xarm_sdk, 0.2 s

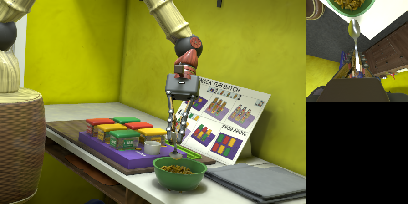R 365 -547 976, -37 -40 -84, 69 -73 5, 9. Base. Camera -464 -1613 1314, 56 81 -18, 83 -56 9
arm.set_servo_cartesian([364.8, -546.8, 976.3, 176.5, 32.9, 41.5])
arm.set_gripper_position(61)
base.move(0.0, 0.0, 0.0)

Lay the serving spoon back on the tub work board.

arm.set_servo_cartesian([367.5, -515.0, 986.3, 176.1, 30.6, 39.1])
arm.set_gripper_position(0)
